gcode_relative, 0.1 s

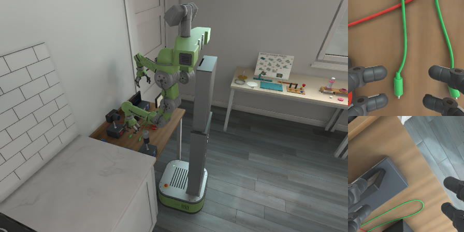R 513 -346 247, -2 -7 -100, -60 -79 7, 93, tips 18 -54 147, 18 54 147, -18 54 147, -18 -54 146. L 428 101 46, -1 -5 -100, -99 11 1, 45, tips 19 33 136, 18 -29 132, -18 -29 132, -18 28 132. Base. Camera -260 1171 1111, 24 -77 -60, -96 -30 0

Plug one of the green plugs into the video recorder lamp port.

T1 G91 G1 X0.4 Y-0.1 Z-0.2 A0.0 B0.0 C0.0 S92.2
T2 G91 G1 X1.6 Y-0.2 Z-0.4 A-0.2 B0.2 C0.1 S47.6
T2 M100 (thumb) 0.0 -1.0 -0.8
